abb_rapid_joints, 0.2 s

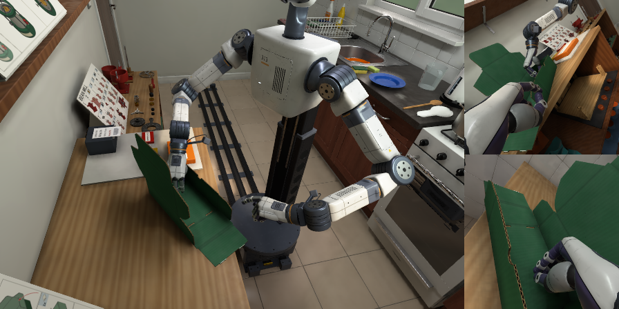R joints 44 28 -64 96 43 -53 12, 549 -9 888, 6 6 -100, 68 73 8, 0, tips 15 41 125, 21 51 126, 4 50 125, -12 51 122, -28 53 109. L joints -13 52 -2 105 109 -55 -78, 417 267 899, 20 -39 -90, -35 83 -43, 0, tips 33 -78 94, 28 -110 121, 5 -40 64, -10 -37 59, -22 -38 54. Torso joints 779. Base. Camera 886 635 1654, -52 -57 -64, -77 64 5
T_ROB_R: MoveAbsJ [44.2,28.0,-64.0,95.8,42.8,-52.7,12.4], vmax, fine, tool0;
T_ROB_R: g_MoveTo 0.0;
T_ROB_R: Set_thumb [14.8,40.8,124.6];
T_ROB_R: Set_index [21.1,51.1,125.7];
T_ROB_R: Set_middle [3.8,49.5,124.9];
T_ROB_R: Set_ring [-12.4,50.9,121.8];
T_ROB_R: Set_little [-27.5,53.0,109.1];
T_ROB_L: MoveAbsJ [-12.7,51.8,-2.2,105.0,109.3,-54.7,-77.6], vmax, fine, tool0;
T_ROB_L: g_MoveTo 0.0;
T_ROB_L: Set_thumb [32.9,-77.9,94.5];
T_ROB_L: Set_index [28.4,-110.3,120.9];
T_ROB_L: Set_middle [5.1,-40.1,64.2];
T_ROB_L: Set_ring [-9.6,-37.4,58.8];
T_ROB_L: Set_little [-22.1,-37.8,54.3];
Set_torso [779.0];
Set_base [0.0,0.0,0.0];

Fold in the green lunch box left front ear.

T_ROB_R: MoveAbsJ [42.2,27.3,-64.7,92.9,41.5,-49.3,11.2], vmax, fine, tool0;
T_ROB_R: Set_thumb [15.2,44.1,123.1];
T_ROB_R: Set_index [20.6,48.4,124.6];
T_ROB_R: Set_middle [3.9,49.7,124.4];
T_ROB_R: Set_little [-27.0,53.2,109.1];
T_ROB_L: MoveAbsJ [-8.5,46.0,-5.6,101.0,109.0,-57.3,-87.9], vmax, fine, tool0;
T_ROB_L: Set_thumb [32.8,-78.1,95.2];
T_ROB_L: Set_middle [5.1,-39.5,64.1];
T_ROB_L: Set_ring [-9.6,-37.5,58.7];
T_ROB_L: Set_little [-22.7,-37.3,54.6];
Set_base [0.0,0.1,0.0];
